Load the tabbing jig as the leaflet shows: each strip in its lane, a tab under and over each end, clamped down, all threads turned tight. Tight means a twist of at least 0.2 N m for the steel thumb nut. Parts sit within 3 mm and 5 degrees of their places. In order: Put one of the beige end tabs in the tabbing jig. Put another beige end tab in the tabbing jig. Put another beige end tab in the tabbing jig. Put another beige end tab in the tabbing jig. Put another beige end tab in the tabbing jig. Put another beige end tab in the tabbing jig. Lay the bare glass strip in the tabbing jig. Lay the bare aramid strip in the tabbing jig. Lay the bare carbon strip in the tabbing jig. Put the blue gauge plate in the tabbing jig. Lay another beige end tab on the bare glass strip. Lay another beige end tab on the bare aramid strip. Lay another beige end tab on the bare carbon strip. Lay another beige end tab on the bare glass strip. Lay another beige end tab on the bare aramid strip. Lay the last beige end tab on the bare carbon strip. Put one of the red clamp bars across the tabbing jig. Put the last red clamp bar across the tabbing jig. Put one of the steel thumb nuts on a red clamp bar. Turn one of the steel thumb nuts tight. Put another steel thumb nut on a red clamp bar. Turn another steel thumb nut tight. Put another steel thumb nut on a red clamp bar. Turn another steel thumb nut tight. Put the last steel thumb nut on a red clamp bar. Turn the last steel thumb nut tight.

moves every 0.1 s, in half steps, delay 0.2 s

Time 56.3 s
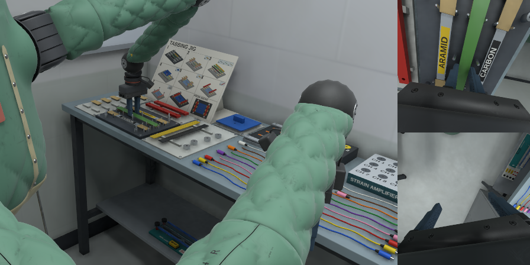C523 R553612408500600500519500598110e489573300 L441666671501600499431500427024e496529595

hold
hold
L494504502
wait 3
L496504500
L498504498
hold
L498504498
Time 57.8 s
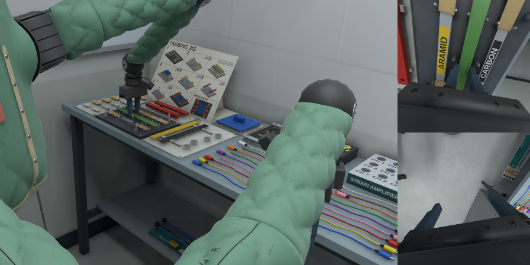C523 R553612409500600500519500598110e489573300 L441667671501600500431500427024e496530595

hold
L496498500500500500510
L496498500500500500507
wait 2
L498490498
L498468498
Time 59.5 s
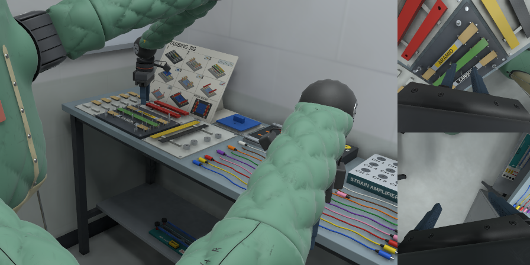C523 R553612409500600500519500598110e489573300 L457648658500600500493500400034e513521572

L555498454500444500500e538506437
L555496454500444500500
L555496454498446498500
L554496452498446498500
L551498456500448500500
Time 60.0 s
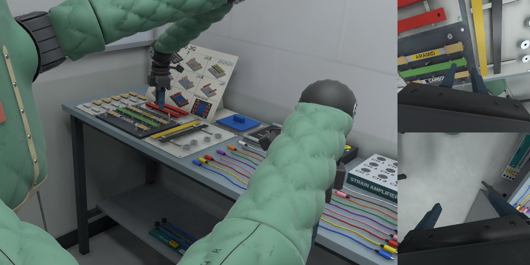C523 R553612409500600500519500598110e489573300 L473648646500600500545500410034e522522556

L535506469500460500500e523514455
L515514483500476500500e511514482
L504510494500488500500
L500502498
hold
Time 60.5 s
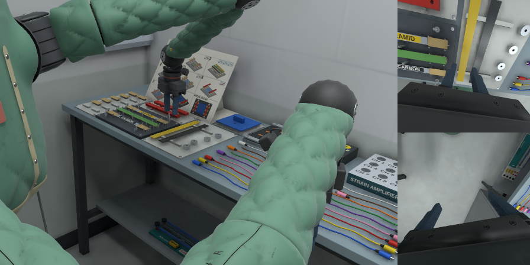C523 R553612409500600500519500598110e490573300 L481650639500600500570500429034e526523547

hold
hold
hold
L500526502500496498500
L502556504500494500500
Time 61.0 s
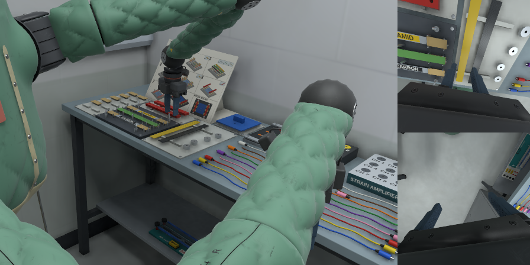C523 R553612409500600500519500598110e489573300 L481650639500600500570500429034e526523547

L500566504500496500500
L498560500e503544518
L496546498e502532512
L498526498e502524506
L498512498
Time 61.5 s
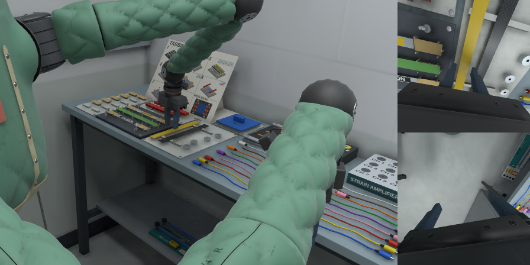C523 R553612409500600500519500598110e489573300 L482666640500600500572500431034e526533553

L498502498500500500485
hold
hold
hold
L496494500
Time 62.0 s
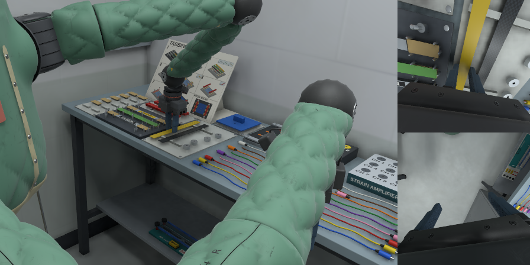C523 R553612409500600500519500598110e489573300 L482668640500600500572500431024e526534553

L496472498500502500493
L496448500500508500504
L488436512502526500500
L477440525500546500500e490476508
L465456539500554500500e483482529
L456470551500556498500e479496543
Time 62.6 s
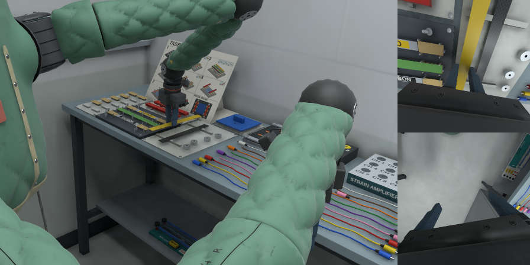C523 R553612409500600500519500598110e489573300 L480658641500600500562500422024e525527553

L452482556500554500500e480508547
L452488556500554500500
L454490556502556500500
L454494554502556500500
L454494554502554500500
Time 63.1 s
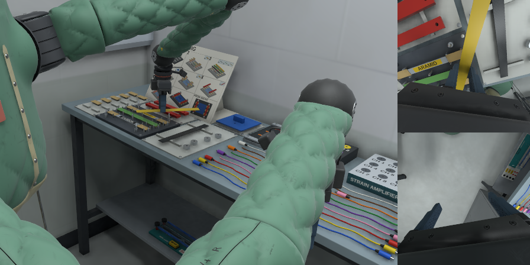C523 R553612409500600500519500598110e489573300 L469653656500600499514499401024e517526567

L450496556500554500500e464510557
L452500556500554498500
L452502558500556498500
L456508553502554500500
L459518545502552500500
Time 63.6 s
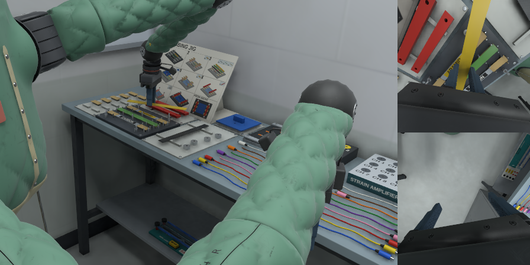C523 R552612409500600500519500598110e489573300 L456653671501600500463500407024e507528583

L473526527502540500500e475520535
L486528512500526500500e485518523
L496516500500512500500e496514508
L500504498e502508500
hold
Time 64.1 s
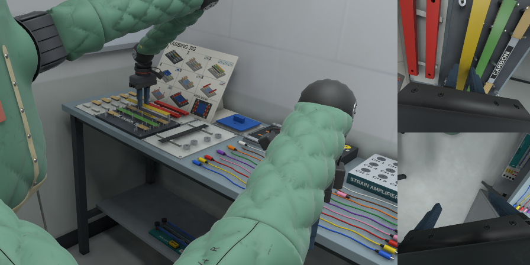C523 R553612409500600500519500598110e489573300 L449660680500600500432500427024e500531592

hold
L496510498498500498500
L498524498496500496500
L498526498498500496500
L498520498
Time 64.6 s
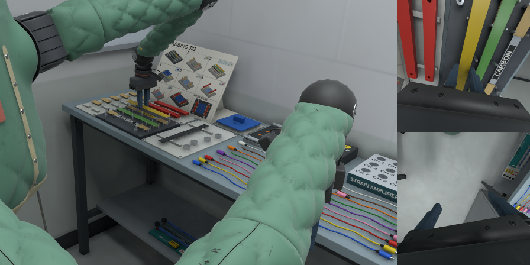C523 R553612409500600500519500598110e489573300 L450662680501600499431500427024e498533594

L496510500
L494502500
L494500500502500502500
L494502500504500504500
L496500500
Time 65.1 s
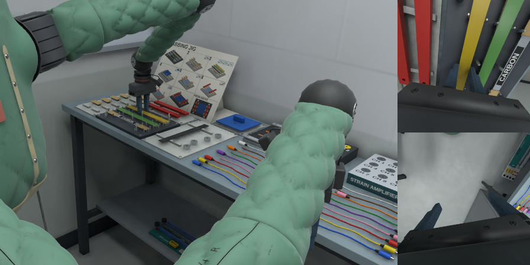C523 R553612409500600500519500598110e489573300 L449666680502600498431500427024e498534595

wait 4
L494500502
hold
hold
L496500498
L500500496
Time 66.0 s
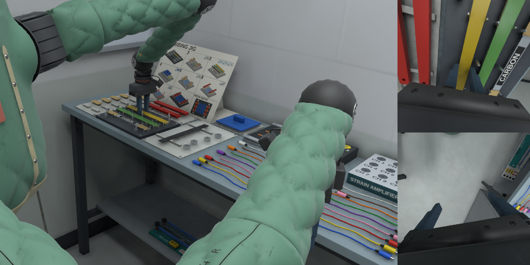C523 R553612409500600500519500598110e489573300 L449667680501600500431500427024e498535595

hold
hold
L496500498
hold
L496500500
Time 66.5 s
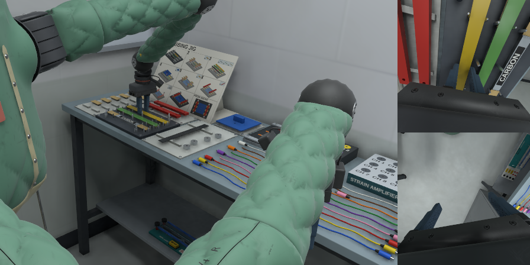C523 R553612409500600500519500598110e489573300 L449667680501600500431500427024e498535594

hold
hold
L496500498500500500510
L496500498500500500507
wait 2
L498480498
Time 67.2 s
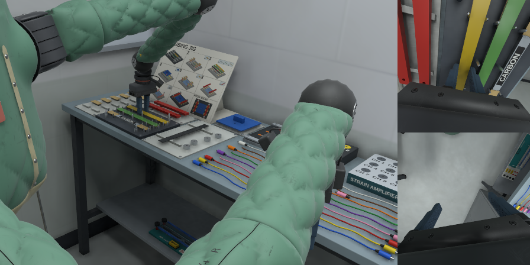C523 R553612409500600500519500598110e489573300 L449667680501600500431500427034e498535595

L500452498
L508432492500514500503e519470471
L517426481500536500500e523458463
L533434469500552500500e528456453
L551454456500556500500e532460447
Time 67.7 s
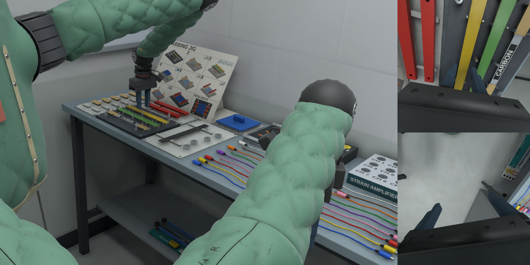C523 R553612409500600500519500598110e489573300 L451657679501600500426500433033e501527589

L562470448500556500500e536466441
L566482444500556500500e534468441
L566490442500556500500e528472447
L566494444500556500500e526474447
L566496442500558500500e526476447
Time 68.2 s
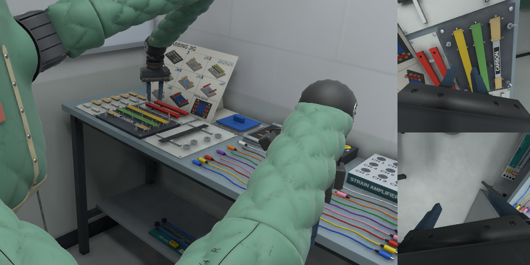C523 R553612409500600500519500598110e489573300 L466648667500600500402500480034e508515575

L564496442500556500500e524480449
L566496442500556500500e522480449
L566496444500556500500e520482449
L566496444500556500500e518482451
L564496444500554500500e518486453
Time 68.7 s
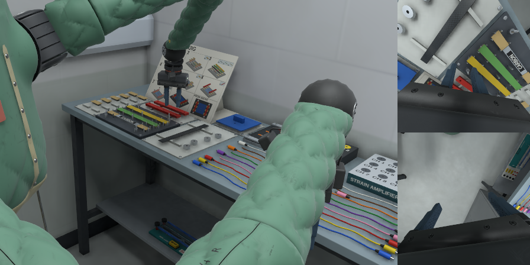C523 R553612409500600500519500598110e489573300 L485648651500600500406500533034e513506562

L551500456500544500500e515494465
L531510473498532500500e511508484
L510512488498516500500e510516498
L500506496500506498500e510514496
Le510512494
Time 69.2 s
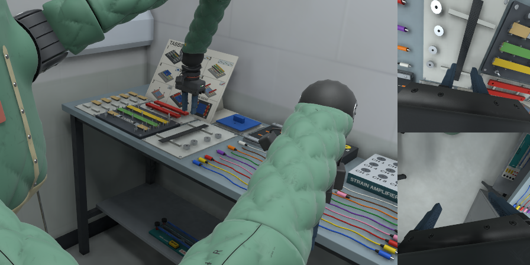C523 R553612409500600500519500598110e490573300 L499650640500600500427500568034e514502556

hold
hold
hold
L498526498
L498556498e511548522
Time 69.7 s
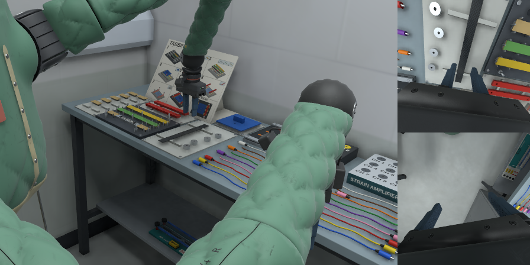C523 R553612409500600500519500598110e489573300 L499650640501600500428500569034e514502556

L498566500e509554528
L498560500e511552524
L498542498500500500500e511542516
L496528498e508532510
L498512498
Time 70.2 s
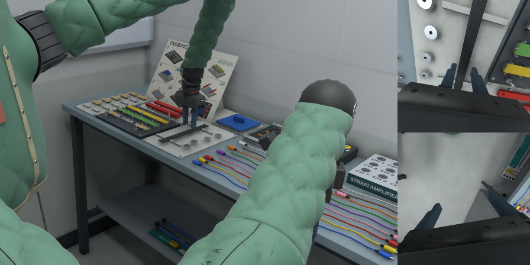C523 R553612409500600500519500598110e489573300 L499665640500600500427501569034e514512563

L498502498500500500485
L498498498
hold
hold
hold
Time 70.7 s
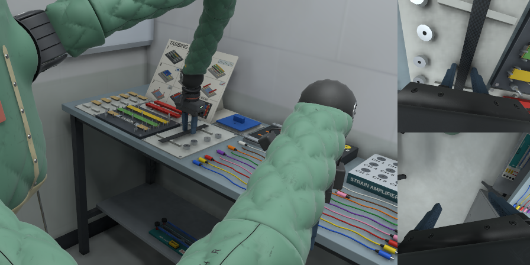C523 R553612409500600500519500598110e489573300 L499669640500600500427500569025e514514564

hold
L496492498500500500493
L496468498500498500504
L494442500500490498500
L474430507500472500500e507478472
L444434516500454500500e503488484
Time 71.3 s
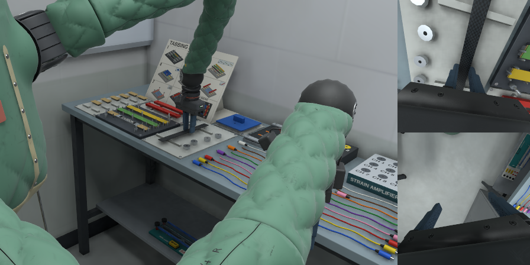C523 R553612409500600500519500598110e489573300 L499665640500600499426500568024e514510562

L423454525500446500500e500502502
L413474529500444500500e497516518
L405488531500442500500e495524528
L407494531500444500500e491526534
L407494529500446500500e489526536
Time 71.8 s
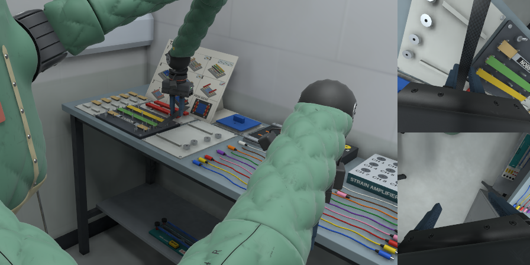C523 R552612409500600500519500598110e490573300 L481652646501600500404501528024e511508565

L405496527500444502500e487528538
L407496527500444500500
L407496529502446500500
L403498529502444500500
L405502529500444500500e478534547
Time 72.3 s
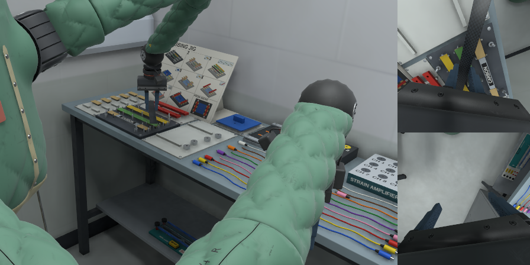C523 R553612409500600500519500598110e489573300 L456652654500600500403500475024e505513578

L411510529500446500500e474536549
L423520525500452500500e475538545
L450528514500464500500e483534533
L478530503500478500500e493526518
L496518498500490502500e500516506
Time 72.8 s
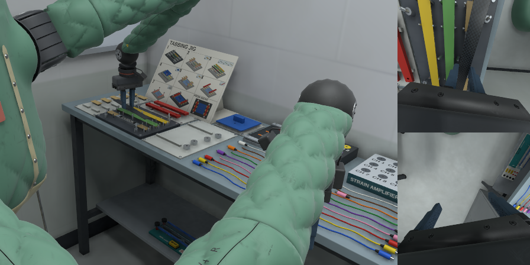C523 R552612409500600500519500598110e489573300 L433656662500600500426500433024e497522591

Le506508498
hold
L496498498502500498500
L496498498
hold
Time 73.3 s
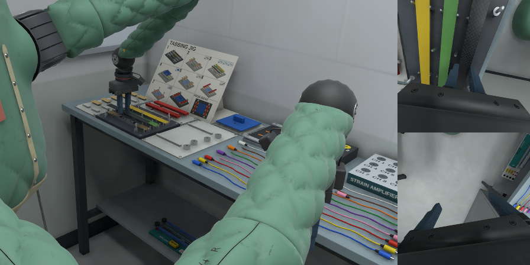C523 R553612409500600500519500598110e489573300 L432660662500600500431500427024e497523593

hold
hold
L500496498
hold
hold
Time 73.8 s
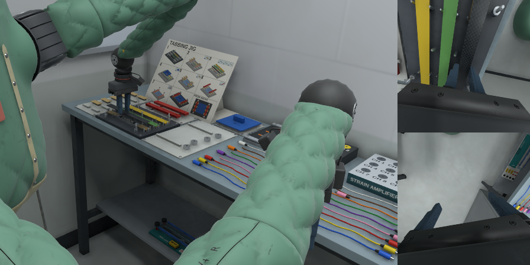C523 R553612409500600500519500598110e489573300 L432660662500600500431500427024e497523592

hold
L498510498496500498500
L500524498494500496500
L498526500
L498520500500500498500
L496512500502500500500
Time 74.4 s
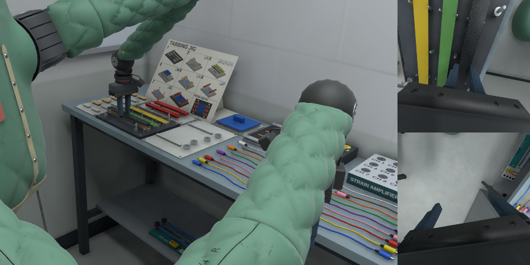C523 R553612409500600500519500598110e489573300 L433664662502600497431499427024e495525595

L496504500
L496500502504500502500
L496500500504500502500
L496500500502500502500
hold
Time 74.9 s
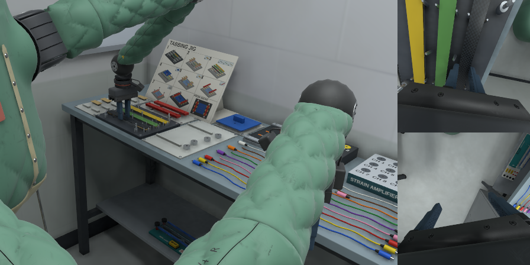C523 R553612409500600500519500598110e489573300 L432667662501600499431500427024e494526596

hold
L496498500502500500510
L496498500502500500507
hold
hold
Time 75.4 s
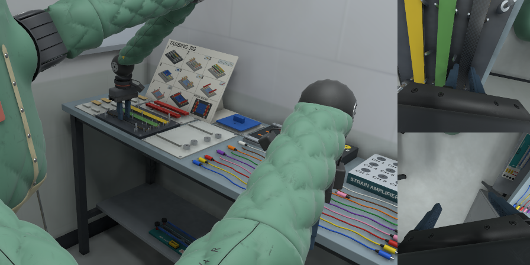C523 R553612409500600500519500598110e489573300 L432667662501600500431500427034e494527596

L498492498500500500505
L498464498
L504436498
L536432491
L569442482e550472434
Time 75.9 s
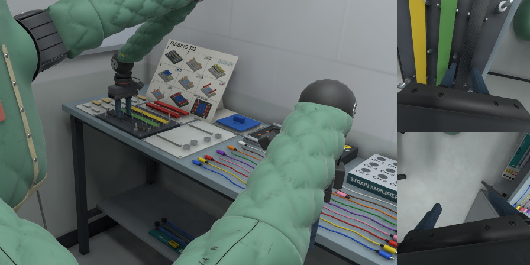C523 R553612409500600500519500598110e489573300 L433660662501600500431500427036e497524593

L593464481e552480430
L605482480e552490430
L607494480500502500500e550502434
L607496482e550508434
L609498482e546510436
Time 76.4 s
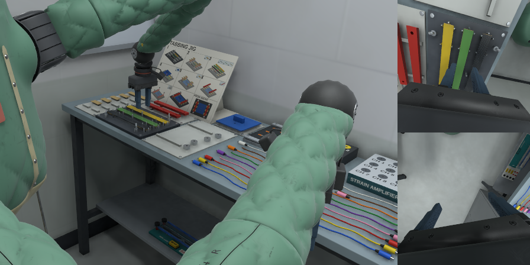C523 R553612409500600500519500598110e490573300 L458652658500600500431500428036e509518575

L607496482e542512439
L608496484e540516441
L612496486500502500500e540522441
L612496490e536528447
L612496492e532530453
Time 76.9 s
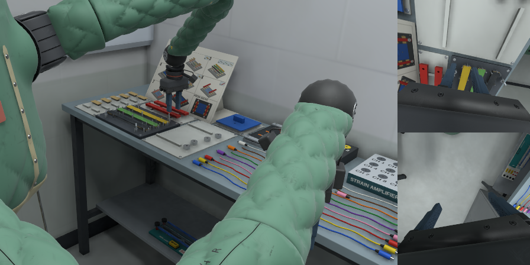C523 R553612409500600500519500598110e489573300 L489652654500600500430500428036e519520560

L610496496e531534457
L610496500e527538463
L606496506500502498500e523546473
L610494512e519548481
L607494522e514552498
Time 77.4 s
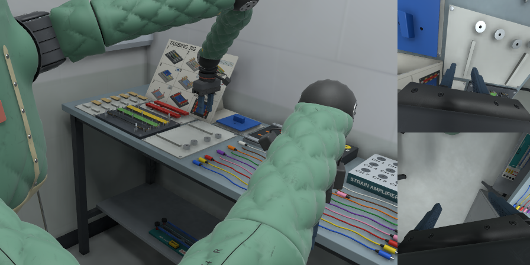C523 R553612409500600500519500598110e489573300 L520652654500600500430500429036e526526550

L601496535e508560512
L588498549e501566530
L570500558e491562544
L544506549
L517514531502502498500
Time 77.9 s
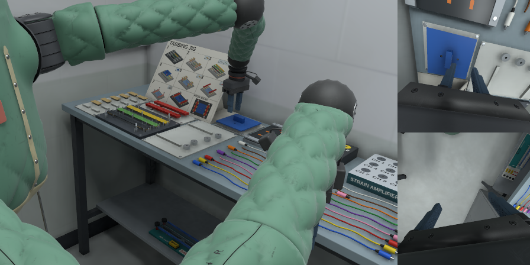C523 R553612409500600500519500598110e489573300 L546653664500600499429499429036e527538554

L502508512
hold
hold
hold
hold
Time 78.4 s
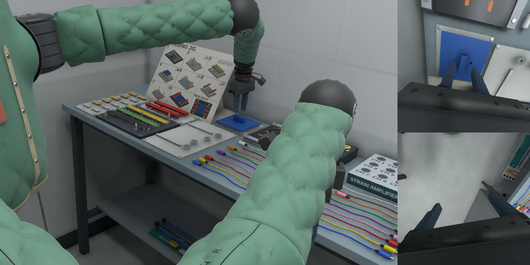C523 R552612408500600500519500598110e489573300 L549655669500600500429500430036e526542558

hold
hold
L496496498
hold
hold
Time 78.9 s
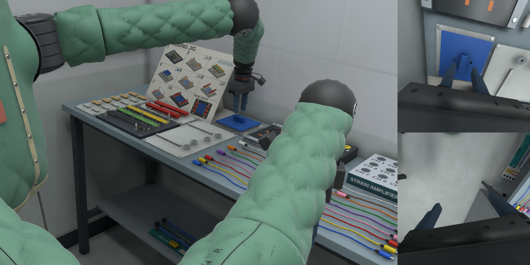C523 R553612409500600500519500598110e489573300 L549655669500600500429500430036e526542558

hold
hold
L498506502500498500500
L500514506500496500500
L502518504
L500520500
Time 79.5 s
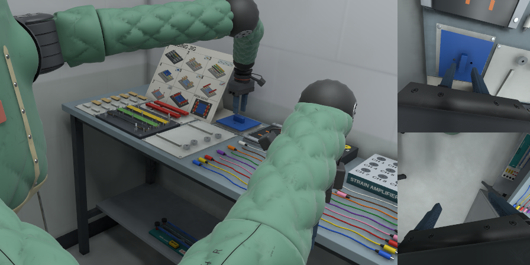C523 R553612409500600500519500598110e489573300 L549657670500600500430500429036e525545559

L496524498
L496526498e496534514
L498520498
L498508500
L498500498
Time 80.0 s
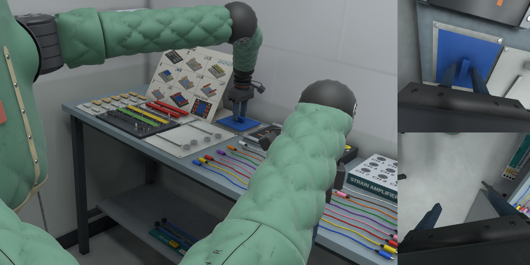C523 R553612409500600500519500598110e489573300 L549665670500600500430500428036e525549561

hold
L498496496500500500473
hold
hold
hold
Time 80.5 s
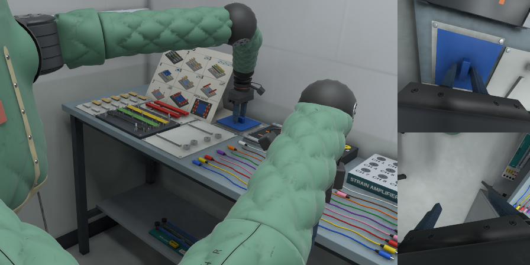C523 R553612409500600500519500598110e489573300 L549665670500600500430500428016e525550560

L496490500
L496466498
L496438492
L485426464e513456466
L468434435e518444445
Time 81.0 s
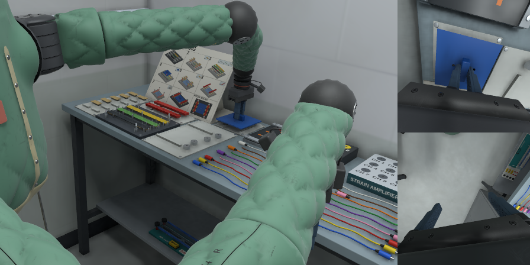C523 R553612409500600500519500598110e489573300 L549659669500600500430500428016e526546558

L447452424e518448437
L426476426e512460448
L408490445e505468468
L397496461e500474486
L389498478e494482504
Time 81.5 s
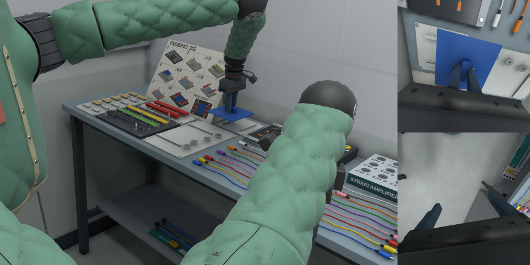C523 R553612409500600500519500598110e489573300 L534649652501600501430501428016e528527545

L388498490e489482516
L386496500500498500500e485488529
L386494508e483494537
L392496514e481496541
L389496518e480502547
